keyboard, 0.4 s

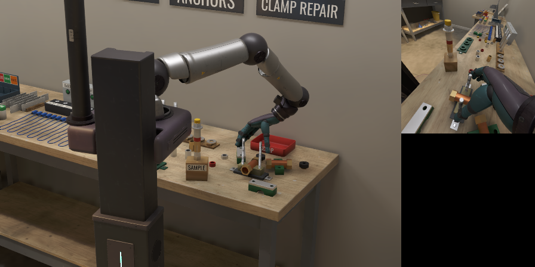R 187 862 2053, -25 88 -40, -85 0 53, 96, tips 15 -12 123, 21 105 124, 4 106 125, -13 107 121, -28 105 102. Base. Camera 969, 0 37 93, 100 0 0

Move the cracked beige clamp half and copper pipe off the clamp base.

> d1 f47 s1
